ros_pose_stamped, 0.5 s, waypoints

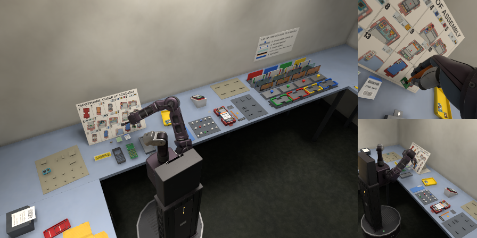R 502 -31 932, 12 -10 -99, 93 -33 14, 0, tips 13 35 103, 21 48 106, 4 46 106, -9 36 47, -18 35 43. Base. Camera -722 425 2276, 58 -39 -72, -56 -83 1
pose: {position: {x: 0.5018, y: -0.0311, z: 0.9320}, orientation: {x: 0.816, y: 0.573, z: 0.018, w: 0.075}}
gripper: {position: 0.0000}
thumb: {thumb_x: 0.0128, thumb_y: 0.0346, thumb_z: 0.1033}
index: {index_x: 0.0214, index_y: 0.0481, index_z: 0.1063}
middle: {middle_x: 0.0044, middle_y: 0.0459, middle_z: 0.1059}
ring: {ring_x: -0.0088, ring_y: 0.0359, ring_z: 0.0472}
little: {little_x: -0.0183, little_y: 0.0348, little_z: 0.0432}
base: {forward: 0.0000, left: 0.0000, turn_left: 0.000}

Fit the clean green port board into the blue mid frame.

pose: {position: {x: 0.5018, y: -0.0305, z: 0.9317}, orientation: {x: 0.816, y: 0.573, z: 0.021, w: 0.077}}
thumb: {thumb_x: 0.0126, thumb_y: 0.0426, thumb_z: 0.1003}
index: {index_x: 0.0192, index_y: 0.0402, index_z: 0.1039}
middle: {middle_x: 0.0047, middle_y: 0.0429, middle_z: 0.1037}
ring: {ring_x: -0.0085, ring_y: 0.0357, ring_z: 0.0473}
little: {little_x: -0.0180, little_y: 0.0348, little_z: 0.0432}
base: {forward: -0.0271, left: -0.0447, turn_left: -0.278}
